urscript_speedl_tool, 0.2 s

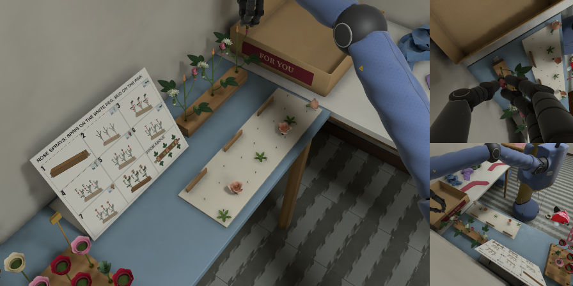R 101 942 1267, -12 97 -22, 36 -16 -92, 4, tips 0 -14 177, 15 16 179, -15 9 177. Base. Camera 1183, 0 78 62, 100 0 0

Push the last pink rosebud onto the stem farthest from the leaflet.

speedl(in_tool([0.016, -0.015, 0.009, -0.06, -0.07, 0.00]), a=5)
rq_move(255)
set_thumb([0.000, 0.000, 0.000])
set_index([0.000, 0.000, 0.000])
set_middle([0.000, 0.000, 0.000])
set_base([0.000, 0.000, 0.00])
